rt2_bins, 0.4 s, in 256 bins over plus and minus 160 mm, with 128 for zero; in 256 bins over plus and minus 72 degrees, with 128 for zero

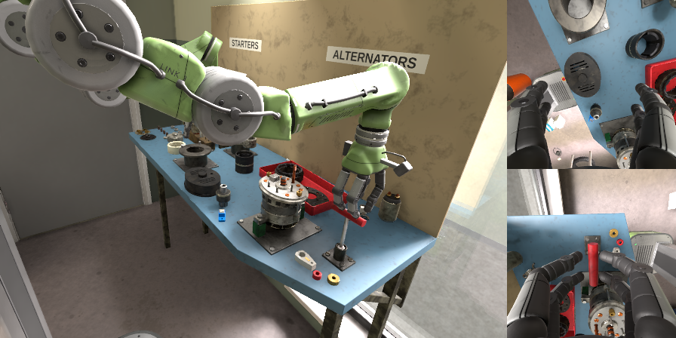R 570 -290 161, 0 0 -100, -100 0 0, 24, tips 19 -20 146, 18 20 147, -18 20 146, -18 -20 147. L 480 226 194, 0 0 -100, 94 -34 0, 126, tips 18 73 147, 18 -74 147, -18 -74 147, -18 74 147. Base. Camera 64 -592 500, 54 73 -43, 82 -58 4

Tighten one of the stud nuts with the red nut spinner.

0 127 127 113 128 128 128 205 128 128 128 128 128 128 128 128 128 128 128 128 128 128 128 128 128 128 0 128 128 128 128 128 128 128 128 128 128 128 128 128 128 128
